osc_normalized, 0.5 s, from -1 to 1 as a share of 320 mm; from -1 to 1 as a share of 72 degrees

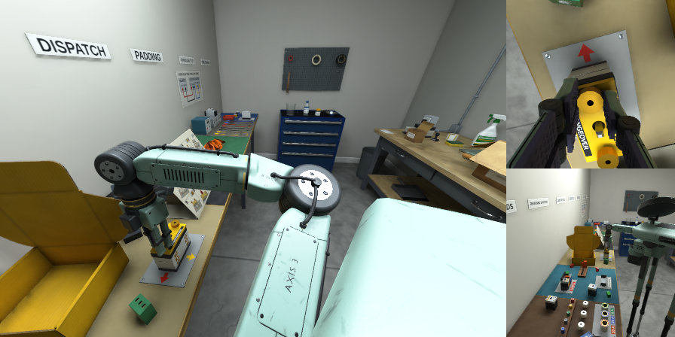R 604 -129 121, 0 0 -100, 94 34 0, 24. Base. Camera 215 -68 526, 57 -65 -50, -75 -66 0

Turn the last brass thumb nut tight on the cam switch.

[0.001, -0.001, 0.002, 0.000, 0.000, -0.823, 0.71, 0.000, 0.000, 0.000]
